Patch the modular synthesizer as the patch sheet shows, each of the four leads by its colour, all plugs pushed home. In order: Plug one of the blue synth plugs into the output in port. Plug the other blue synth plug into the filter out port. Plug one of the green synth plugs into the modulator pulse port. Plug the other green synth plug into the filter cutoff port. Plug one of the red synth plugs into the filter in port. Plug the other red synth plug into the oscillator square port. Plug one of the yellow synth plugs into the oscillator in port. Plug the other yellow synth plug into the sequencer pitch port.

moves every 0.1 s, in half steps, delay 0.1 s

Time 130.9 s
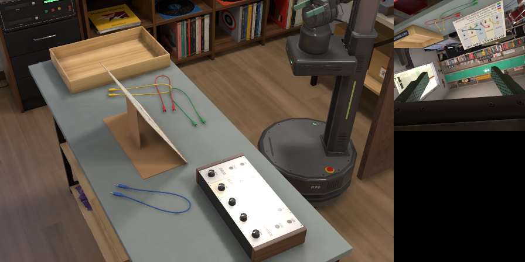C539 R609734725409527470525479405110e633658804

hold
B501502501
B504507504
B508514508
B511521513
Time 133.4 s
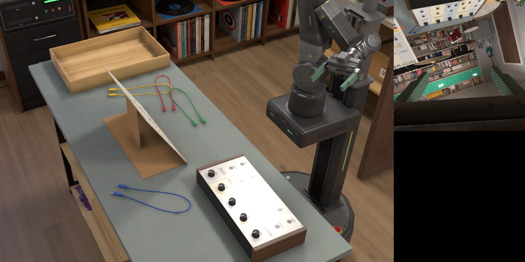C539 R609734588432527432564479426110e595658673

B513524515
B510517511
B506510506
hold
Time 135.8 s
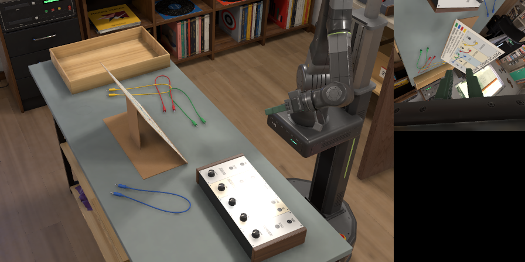C539 R558754579418549529447452430022e615658625

R410536499467560498500
R406540494464560500500
R401542485462560504500
R398542478460560505500
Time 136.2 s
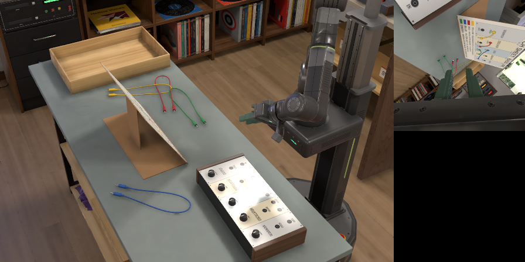C539 R538762578436560549424441474022e605663610

R397544466457556508500
R398544456456554510500
R401544444456552513500
R405544434456548513500
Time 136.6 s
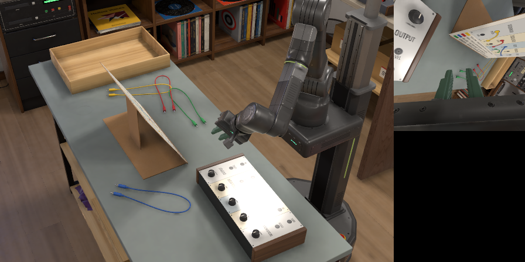C539 R518770571453571552426436520022e588671597

R406542429454544514500
R405540427454544514500
R401538432455544516500
R395534441455546516500
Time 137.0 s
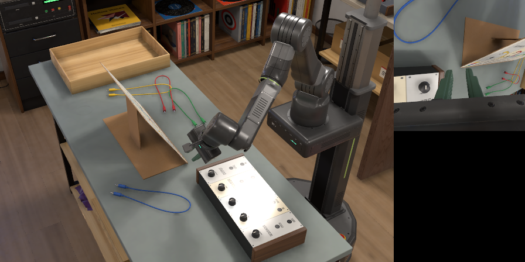C539 R494781554463584540451446568022e573683587

R388526463454548514500
R381520482454550514500
R380520502456550513500
R382524515459550511500
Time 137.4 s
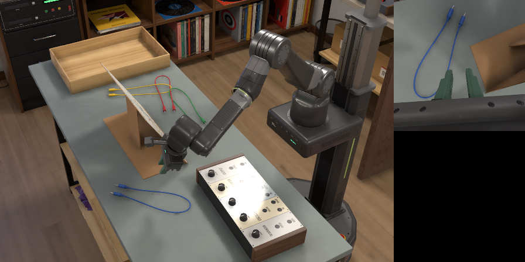C539 R469787547466591525487469594022e558696584

R388540523463550510500
R400554524467546508500
R427552518476532504500
R456538510485520503500
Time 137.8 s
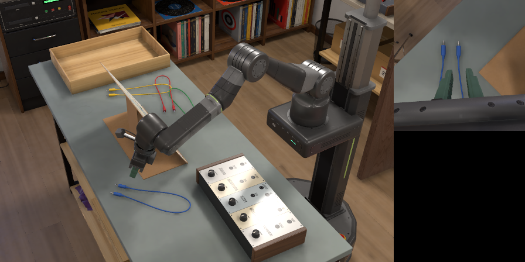C539 R448796552467593514519492598022e543709587

R476526507492512503500
R485516506495506503500
R493510504
R498502501498502501500
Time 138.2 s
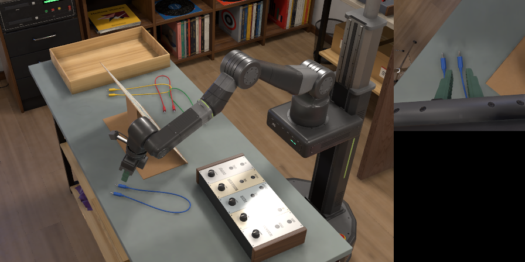C539 R441803554467594511530500595022e537716587

hold
R503498501500500500500
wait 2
R501496502
R502494503
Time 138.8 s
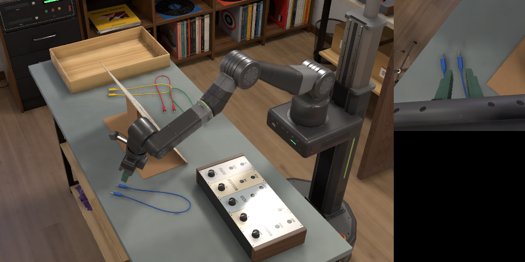C539 R441803554467594511531500595022e537716587

hold
hold
hold
R498520504503500508500
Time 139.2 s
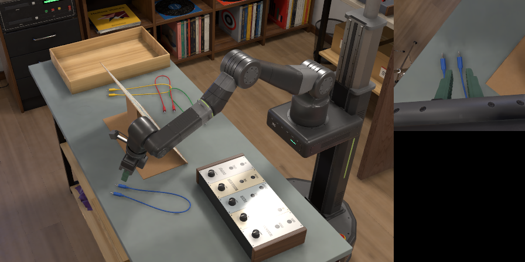C539 R441802554467594511531500595022e537716588

R493540504505498514500
R492548506505498514500
R487544506503498512500
R490536507501498509500
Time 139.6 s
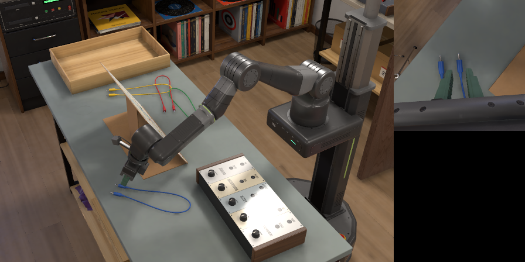C539 R440808554461591512530500595022e537718586

R492524506
R493514504
R495512503
hold
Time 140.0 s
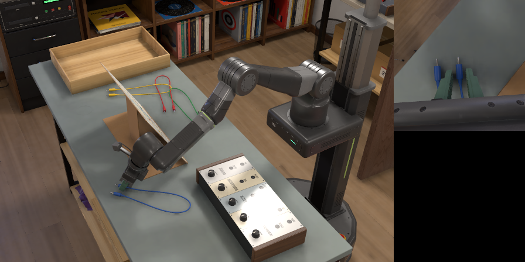C539 R437815555457589513529500596022e535722586

hold
R499502503500500500478
hold
hold
hold
